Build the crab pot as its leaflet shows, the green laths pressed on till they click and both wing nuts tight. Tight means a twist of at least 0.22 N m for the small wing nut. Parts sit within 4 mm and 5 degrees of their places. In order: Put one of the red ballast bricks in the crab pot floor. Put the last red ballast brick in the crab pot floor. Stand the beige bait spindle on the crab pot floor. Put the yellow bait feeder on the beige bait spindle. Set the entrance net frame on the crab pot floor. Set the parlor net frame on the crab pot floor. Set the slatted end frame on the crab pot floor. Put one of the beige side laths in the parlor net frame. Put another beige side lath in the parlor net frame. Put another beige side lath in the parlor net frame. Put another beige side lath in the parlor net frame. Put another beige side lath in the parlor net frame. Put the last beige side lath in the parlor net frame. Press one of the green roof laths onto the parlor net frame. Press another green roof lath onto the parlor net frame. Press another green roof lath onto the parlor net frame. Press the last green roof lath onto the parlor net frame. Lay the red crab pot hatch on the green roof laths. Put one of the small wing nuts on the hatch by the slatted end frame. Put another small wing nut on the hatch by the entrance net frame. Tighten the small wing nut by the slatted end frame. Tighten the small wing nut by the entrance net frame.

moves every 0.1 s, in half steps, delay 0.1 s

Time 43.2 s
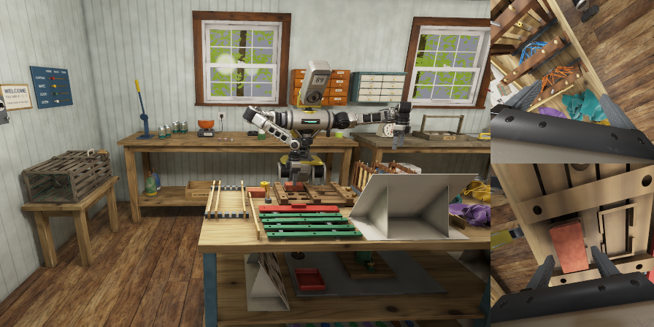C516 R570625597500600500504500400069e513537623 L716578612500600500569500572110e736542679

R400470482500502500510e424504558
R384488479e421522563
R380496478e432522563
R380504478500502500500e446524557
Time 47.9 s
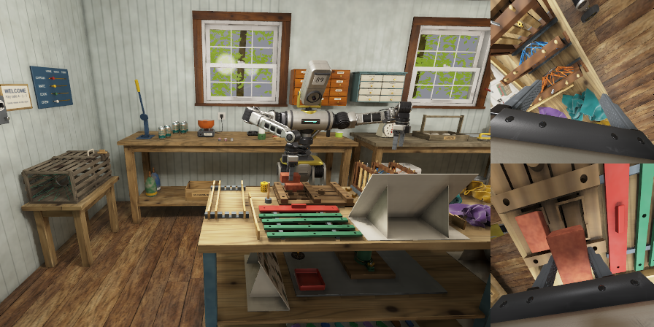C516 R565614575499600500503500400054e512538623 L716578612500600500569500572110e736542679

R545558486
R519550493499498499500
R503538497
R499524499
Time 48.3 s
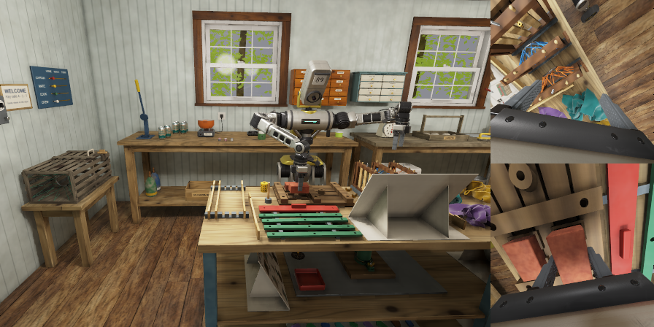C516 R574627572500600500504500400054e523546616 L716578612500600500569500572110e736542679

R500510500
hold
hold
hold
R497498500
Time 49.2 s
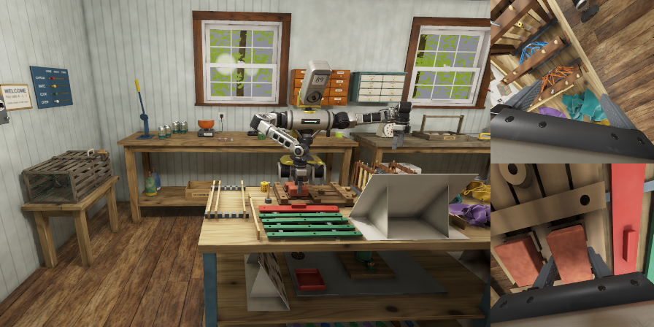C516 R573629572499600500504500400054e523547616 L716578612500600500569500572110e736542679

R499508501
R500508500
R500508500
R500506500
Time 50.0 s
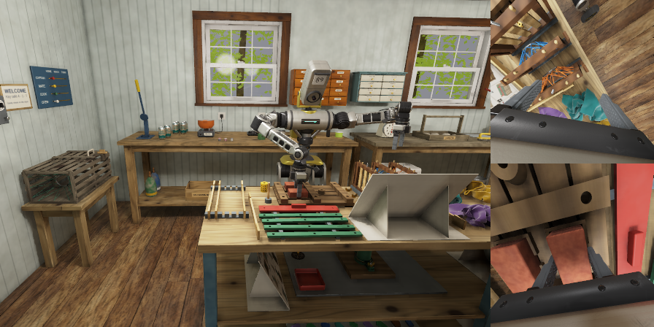C516 R573633572500600500504500400066e524549616 L716578612500600500569500572110e736542679

hold
hold
hold
R500484500
R497464500
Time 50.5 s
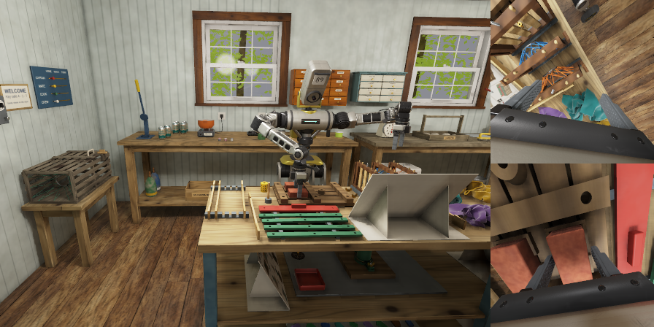C516 R573632572499600500504500400069e524548616 L716578612500600500569500572110e736542679

R484440499
R467426497
R436424493
R409430490500500500466
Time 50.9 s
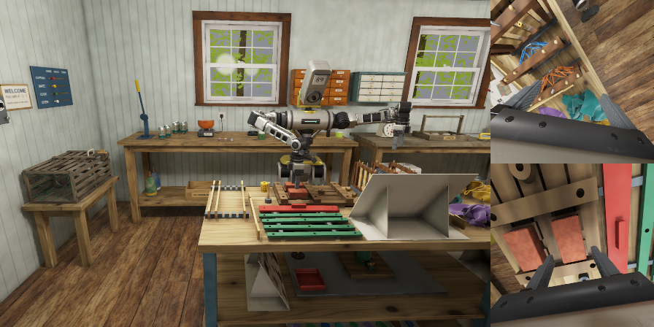C516 R568619572500600500504500400069e520543618 L716578612500600500569500572110e736542679

R393442487
R389456489e445484540
R399474489e458488535
R415492490
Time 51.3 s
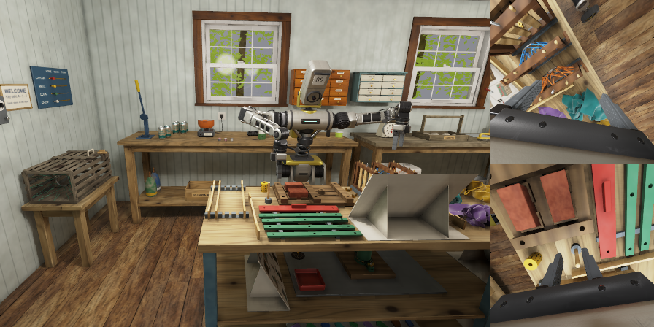C516 R542607569500600499504499400035e504537629 L716578612500600500569500572110e736542679

R449514494
R480526498
R497518500
R500506500500500500500
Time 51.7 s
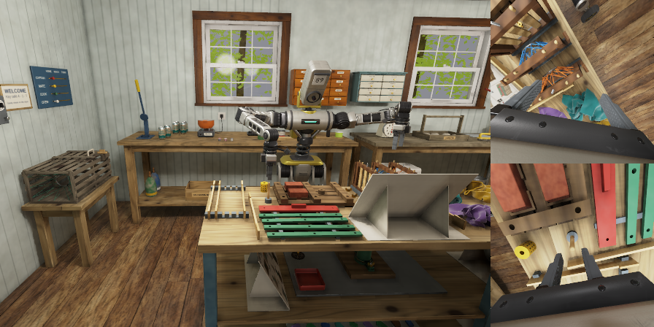C516 R535611568500600500504500400035e502539631 L716578612500600500569500572110e736542679

hold
hold
R501512499500500500495
R501524499
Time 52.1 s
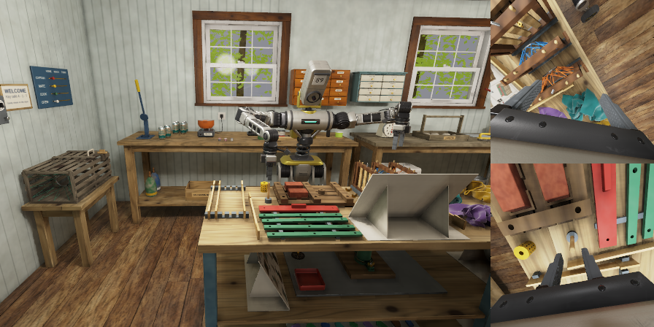C516 R535611568500600500504500400032e502540630 L716578612500600500569500572110e736542679

R500532500
R500534500
R500536500
R500534500
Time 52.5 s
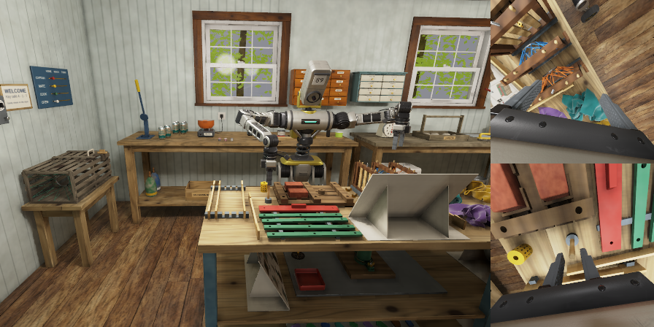C516 R535618568500600500504500400030e503542629 L716578612500600500569500572110e736542679

R500532500
R500524500
R501514501
hold
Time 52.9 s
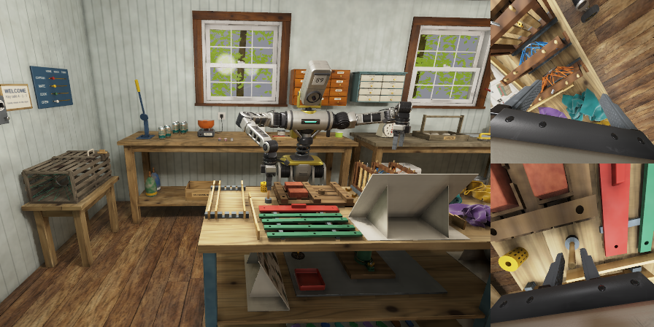C516 R535624568500600500504500400030e503545628 L716578612500600500569500572110e736542679

hold
R499498499500498500469
hold
R500500500500500500500
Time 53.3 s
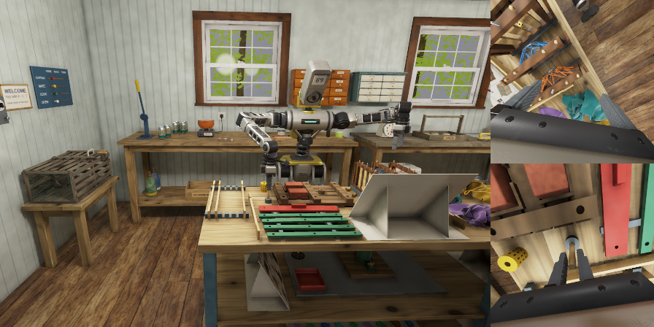C516 R535625568500600500505500400011e503546628 L716578612500600500569500572110e736542679

hold
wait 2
R500482500
R501464501
R509450502
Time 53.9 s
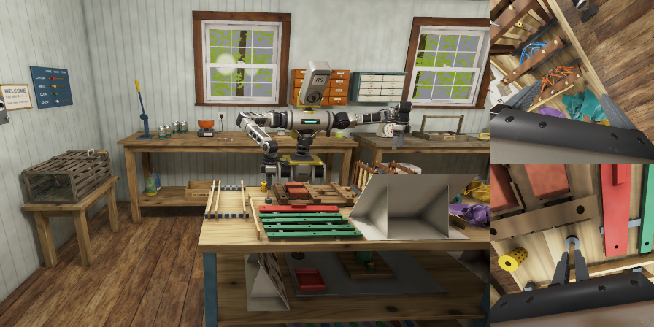C516 R535623568500600500505500400011e503545629 L716578612500600500569500572110e736542679

R520446505
R553444513
R588448523e528464484
R612456528
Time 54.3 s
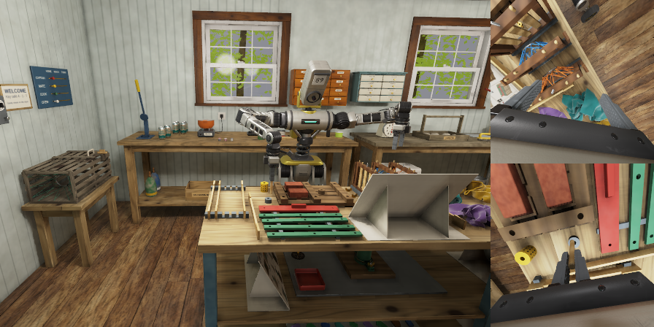C516 R541612570500600500504500400011e503540629 L716578612500600500569500572110e736542679

R623468531
R628478532
R628482532
R629490533e582482466
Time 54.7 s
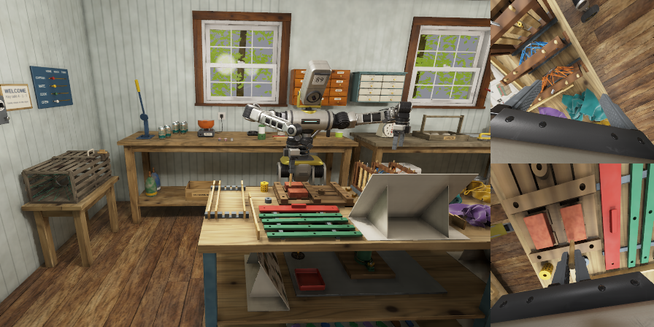C516 R567604576499600500505500400011e515534623 L716578612500600500569500572110e736542679

R629496533
R623504531
R615514528
R586524521
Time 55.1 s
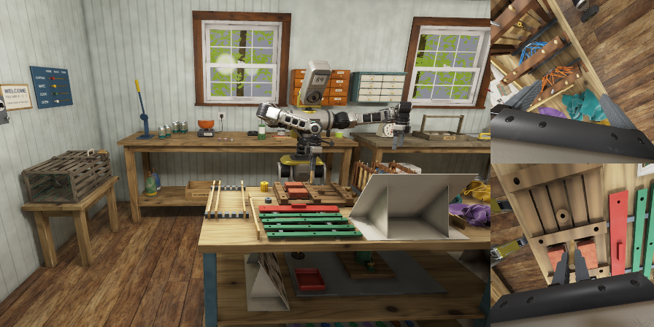C516 R596603583499600500504500400011e534532615 L716578612500600500569500572110e736542679

R553532513
R524530506
R507524501500500500500
R499512499
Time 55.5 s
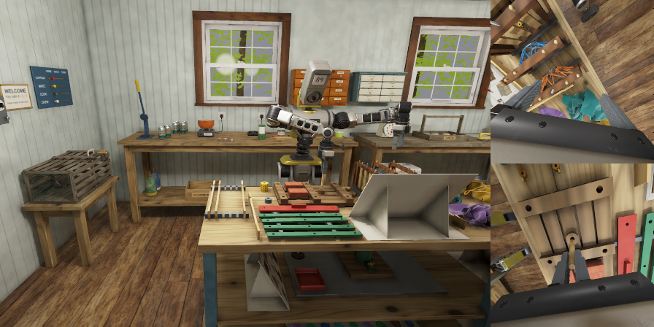C516 R609609586500600500504500400011e545535613 L716578612500600500569500572110e736542679

R499504499
hold
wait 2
R499502501
R499506501
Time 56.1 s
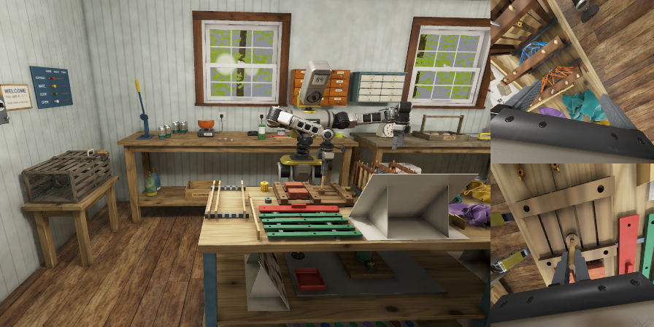C516 R609611586499600500504500400011e545536612 L716578612500600500569500572110e736542679

R499508499
R500510500
R500510500
R500510500
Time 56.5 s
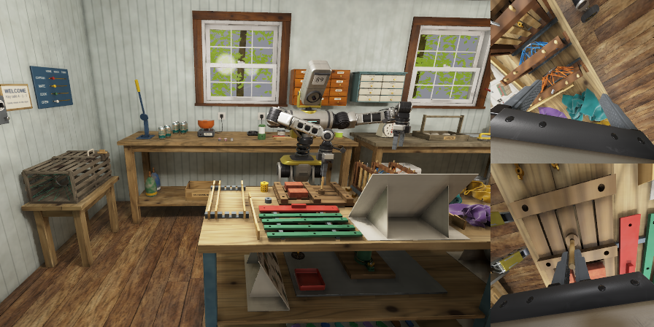C516 R609612586499600500504500400011e545537612 L716578612500600500569500572110e736542679

R500510500
R500510500
R500510500
R500510500
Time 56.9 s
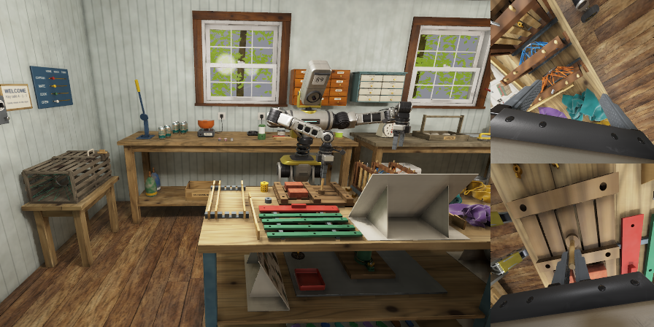C516 R609615586499600500504500400011e545539612 L716578612500600500569500572110e736542679

R500510500
R500510500
R500510500
R500510500
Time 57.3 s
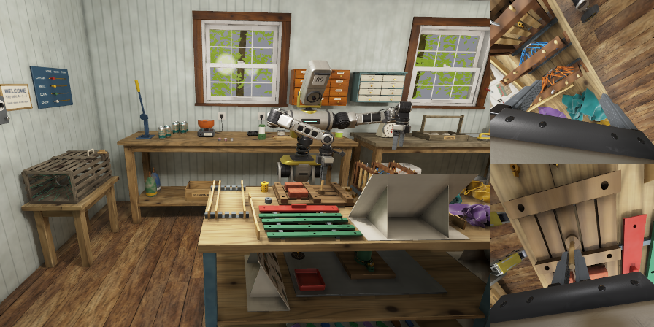C516 R609617586499600500504500400011e546539612 L716578612500600500569500572110e736542679

R500508500
R500506500500500500519
hold
hold
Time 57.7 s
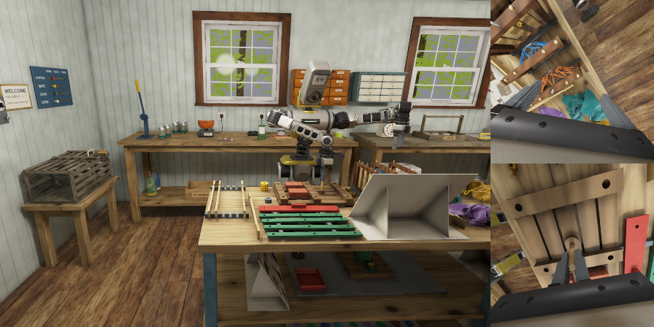C516 R609619586499600500504500400012e546540612 L716578612500600500569500572110e736542679

hold
hold
hold
hold
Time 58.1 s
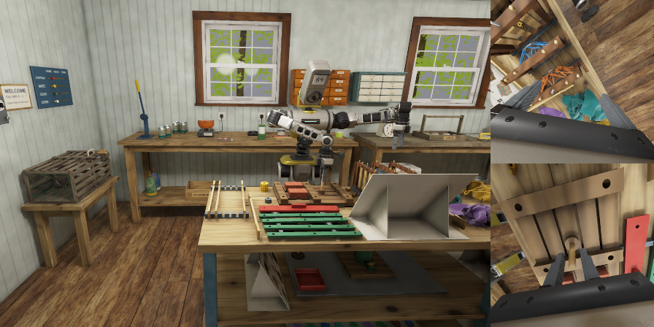C516 R609619586499600500504500400030e546541612 L716578612500600500569500572110e736542679

hold
hold
R497484500
R486468504
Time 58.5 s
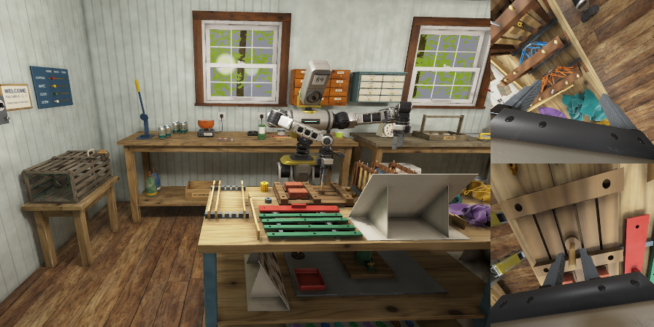C516 R609619586499600500504500400030e546541612 L716578612500600500569500572110e736542679

R454466512e452468511
R419474521
R392484527
R380492532500500500536
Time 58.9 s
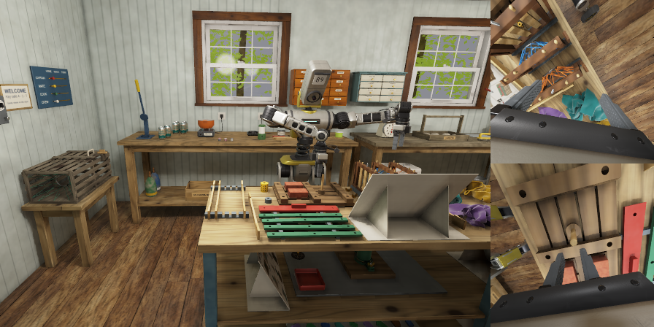C516 R599612589499600500504500400030e536535614 L716578612500600500569500572110e736542679

R374500532
R373506533e391498561
R373510533e396504570
R373514533e402514579
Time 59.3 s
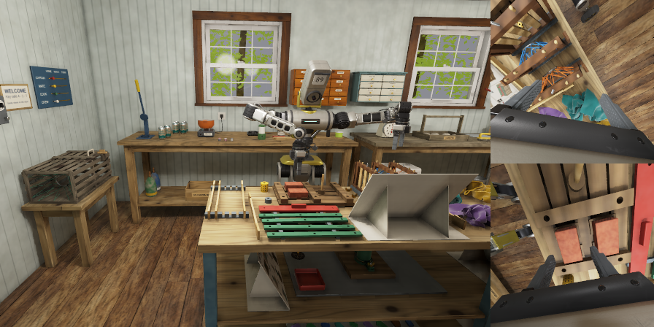C516 R572612596500600499504499400066e510533625 L716578612500600500569500572110e736542679

R373520533
R380526532
R394534528e435546584
R415538523e454542569
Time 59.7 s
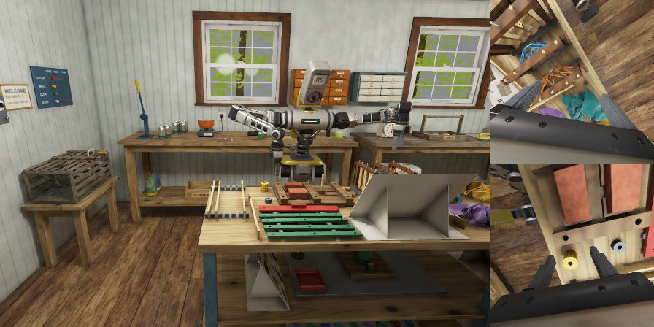C516 R542617604500600499504499400066e486541649 L716578612500600500569500572110e736542679

R450538514
R483534504
R496520499
hold
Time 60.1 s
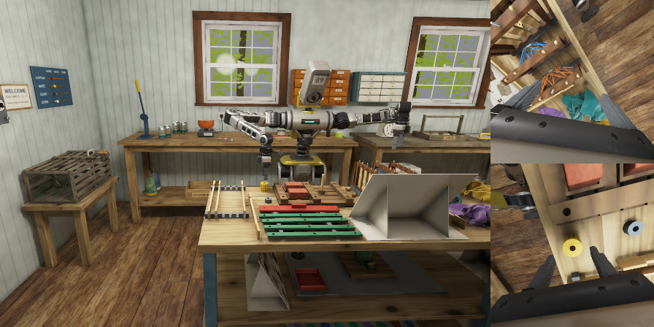C516 R533624607500600500505500400066e484545654 L716578612500600500569500572110e736542679

R500500500
hold
R500504500500500500494
R500516500
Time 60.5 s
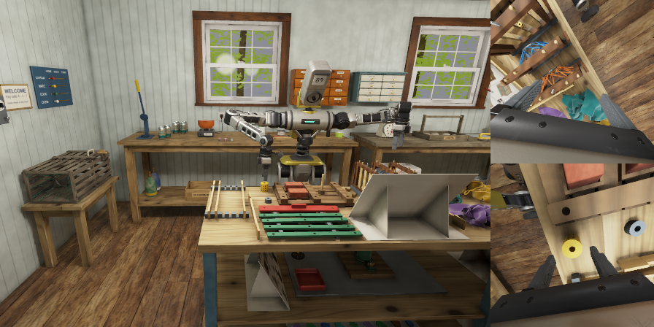C516 R533625607499600500504500400066e484545654 L716578612500600500569500572110e736542679

R500532500e501518493
R500540500e502520491
R500542500e504514490
R501538499e505514488
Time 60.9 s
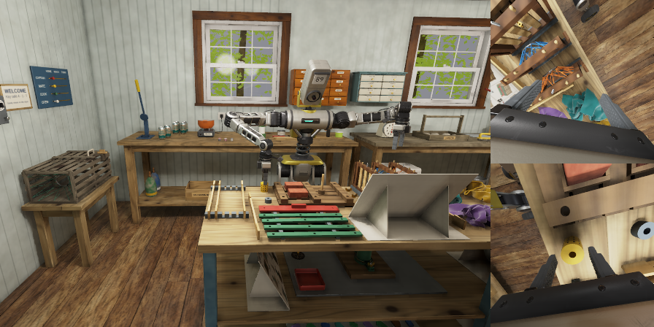C516 R533632607499600500504500400060e484548652 L716578612500600500569500572110e736542679

R501530501
R500518500
hold
hold
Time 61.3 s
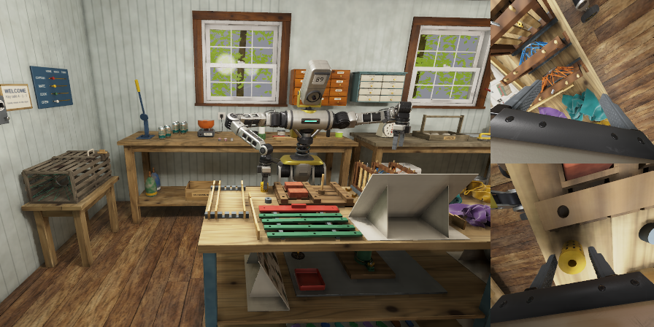C516 R533637607499600500504500400060e485550650 L716578612500600500569500572110e736542679

R500498500500500500460
R500498500500500500460
R500500500500500500460
R500500500500500500490
